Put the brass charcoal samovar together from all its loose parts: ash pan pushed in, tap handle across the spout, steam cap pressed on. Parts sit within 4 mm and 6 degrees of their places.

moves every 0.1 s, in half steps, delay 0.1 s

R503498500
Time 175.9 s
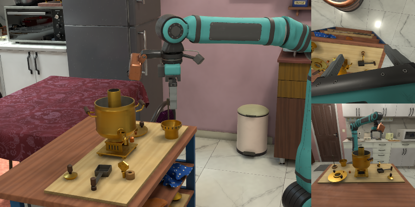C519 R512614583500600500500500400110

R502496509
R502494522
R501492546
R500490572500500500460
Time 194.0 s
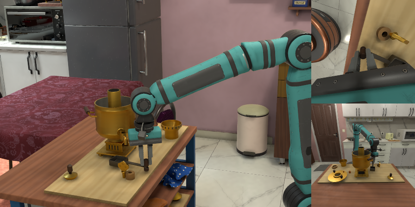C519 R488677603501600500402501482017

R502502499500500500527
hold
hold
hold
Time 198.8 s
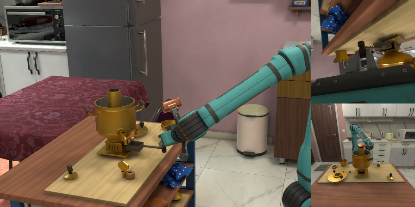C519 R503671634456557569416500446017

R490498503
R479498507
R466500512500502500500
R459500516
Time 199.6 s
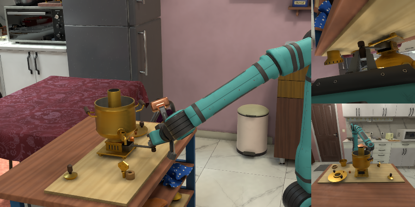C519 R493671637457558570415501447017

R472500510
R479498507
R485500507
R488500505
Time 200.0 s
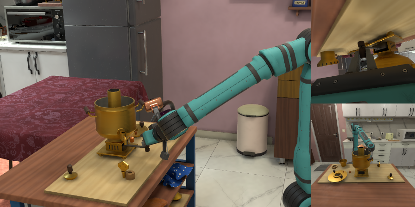C519 R486672640457558570415501447016

R493500504
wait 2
R501498502
hold
R501498502500500500526
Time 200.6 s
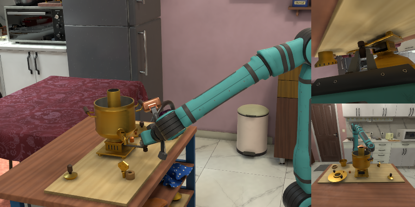C519 R485672640457557570415500447017

hold
hold
R503498500
R504498499
R508494491
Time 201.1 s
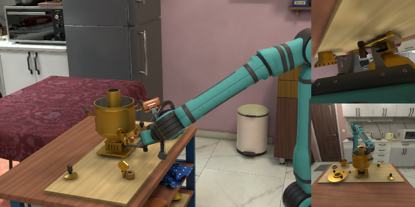C519 R485672640457557570415500447043

R515488480
R524478460499498498500
R527468441493496495500
R506456422480486482500
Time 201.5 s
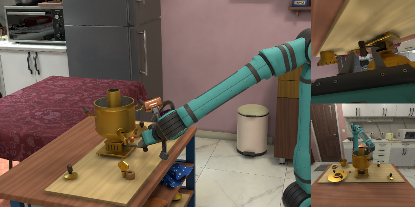C519 R486671638457557570415500447043

R481448414467478470488
R460446411460470461500
R452448413456468459500
R450452414454466457500
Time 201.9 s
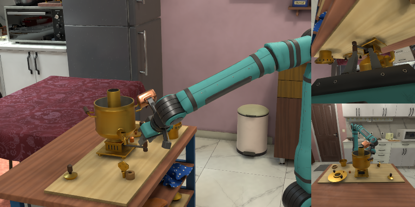C519 R485662622460574554422504437031

R450460414454466457500
R453474414456466456500
R454494419457468455500
R459522428464470457500
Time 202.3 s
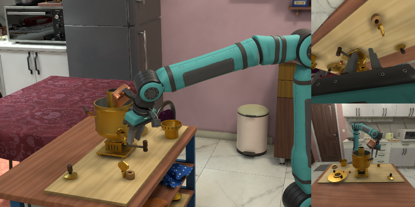C519 R476655606476594523438503421031

R468542439471474462500
R480546460481482474500
R491534479490492485500
R499516496
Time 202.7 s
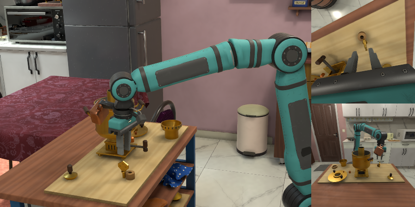C519 R469661594498600502453501412031

R502506499499500498500
hold
hold
R501498502
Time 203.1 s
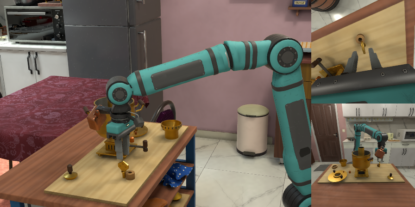C519 R469664593500600500454500411031

hold
hold
R501506502
R501516502
R500532500
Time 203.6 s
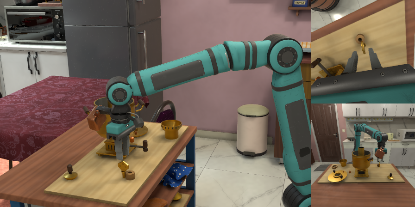C519 R469665593500600500454500411031

R500542500498502501500
R502540499
R503530500
R503514500500500500500
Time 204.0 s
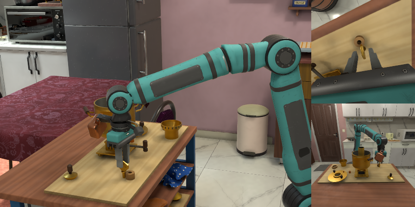C519 R468672593500600500453500412031

R501506502500500500470
hold
hold
hold
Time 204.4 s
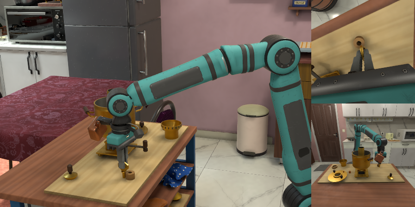C519 R468674593500600500453500412006

R503494500
R503484500
R503468500
R501442502
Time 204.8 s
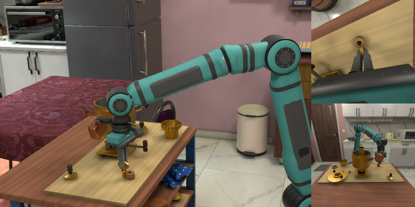C519 R468672593500600500453500412006

R501420504500496500500
R500404518500482500500
R498400538500466500500
R496402561500448500500
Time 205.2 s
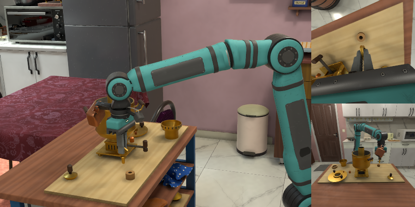C519 R468658595500600500459500409006

R496406573500436500500
R496412583500428500500
R496422586500426500500
R494450588500432500500
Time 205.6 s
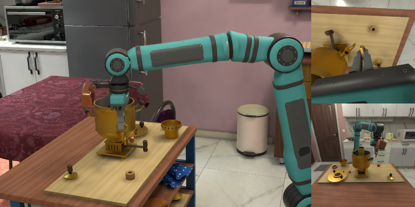C519 R467641609500600499499499400006

R495482582500442500500
R496510555502462499500
R499522527
R501518504501496502500
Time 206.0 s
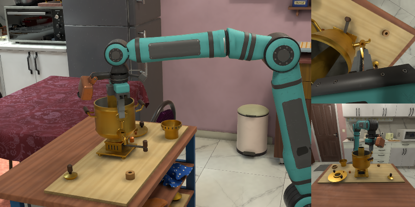C519 R466639622501600499532499405006

hold
hold
hold
hold
R503502500
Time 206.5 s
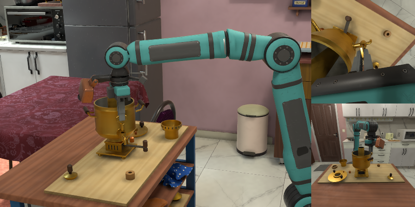C519 R466641622500600500532500405006

R503506500500498500500
R503510500
R502510499
R503510497
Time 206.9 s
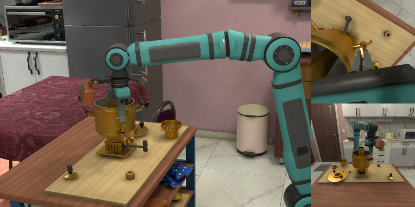C519 R466642622500600500533500406006

R503510497
R503510500
R503510500
R501510502
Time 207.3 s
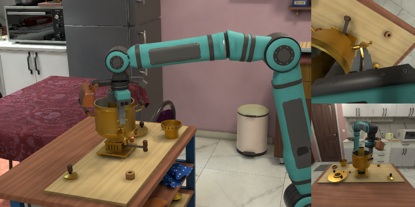C519 R466645622500600500533500406006

R502510499
R502510499
R502510499
R503510500
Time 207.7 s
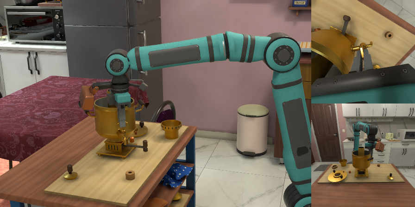C519 R466647622500600500533500406006

R503508500
R503504500
hold
hold
R501500502500500500514
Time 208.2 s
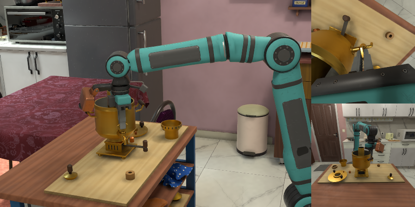C519 R466648622500600500533500406006

hold
hold
R502498499
R502490499
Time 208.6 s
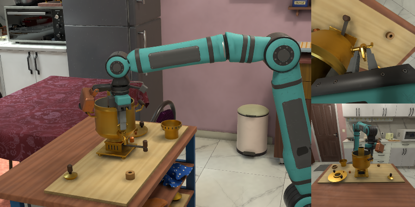C519 R466649622500600500533500406020

R502478499
R504452499
R508422501
R521398503
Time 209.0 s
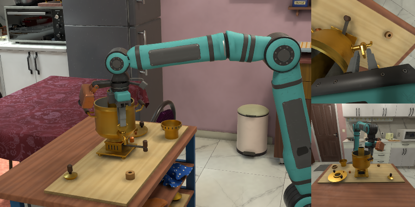C519 R466644622500600500533500406020

R542388507500502500500
R556394527500504500500
R556410558500508500500
R542436592500512500540
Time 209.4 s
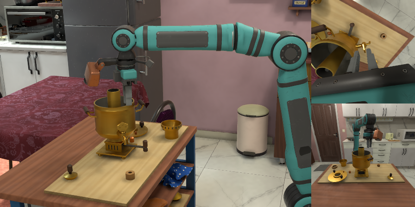C519 R474624625500600500532500405020

R527460615500514500540
R516478627500514500540
R507492631502514499540
R500508629502516499529
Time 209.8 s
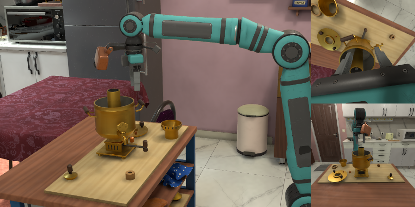C519 R479617645499600499523499403071

R493524627502518499500
R490542620502522499500
R486560612503526500500
R480578602503528500500
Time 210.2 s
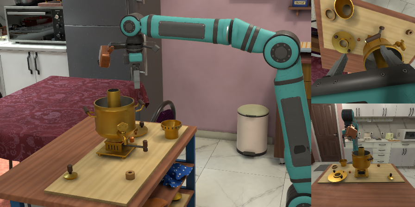C519 R478621666500600499513499401090

R477588592501528502500
R477598582500528500500
R476602572500530500500
R475606564502530499500
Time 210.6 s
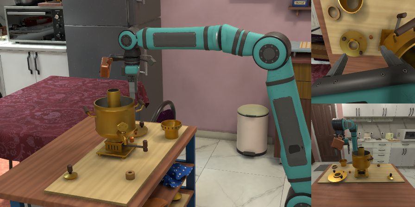C519 R473639686500600499492499400090

R475610557503530500500
R475610552503528500500
R477604545501526502500
R483586532500520500500
